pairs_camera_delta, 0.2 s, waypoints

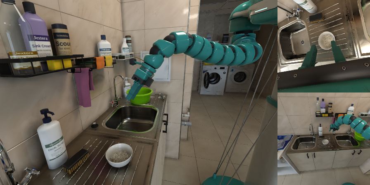R -33 18 574, -52 84 16, 27 -2 96, 38. Camera 482, -4 -95 -31

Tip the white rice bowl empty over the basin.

position x=+0 y=+1 z=+0
